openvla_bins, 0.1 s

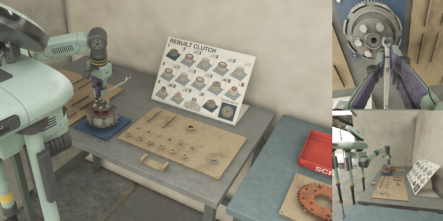R -266 -72 1469, -7 76 65, -82 -41 39, 10. Base. Camera 856, 3 -85 -53

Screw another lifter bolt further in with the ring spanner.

125 128 127 130 91 104 0 128 128 128
